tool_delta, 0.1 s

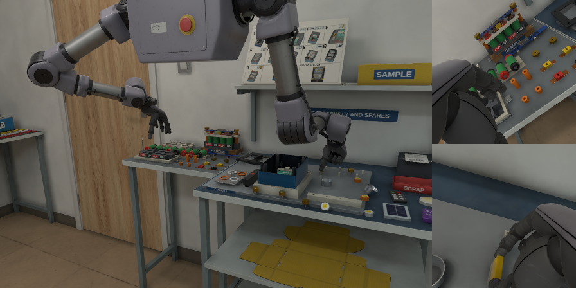R 420 410 1253, -32 94 12, 61 11 78, 12, tips 14 28 124, 22 65 125, 5 43 64, -12 41 57, -27 39 52. L -249 273 1355, 0 100 0, -49 0 -87, 96, tips 15 12 123, 26 -105 124, 5 -106 125, -16 -106 122, -40 -102 103. Base. Camera 451, -1 23 97, 100 3 0

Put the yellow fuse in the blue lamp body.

R500500500500500500488t505520494i498481493m500501499r500500500l500501499 L500500500t500500500 B500500500
